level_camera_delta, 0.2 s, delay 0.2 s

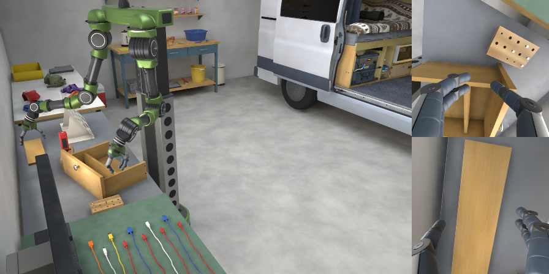R -1171 963 1991, -9 99 13, 71 -3 70, 125, tips 0 -72 145, 12 70 146, -12 70 146. L -463 868 1450, -14 98 11, -68 -2 -73, 35, tips 0 27 145, 12 -26 146, -12 -26 146. Base. Camera 1045, 0 43 90, 100 1 0

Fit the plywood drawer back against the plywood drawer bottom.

R488517514484527491500t500500500i500500501m500500501 L500500500500500500501t500501500i500500500m500500500 B500500500
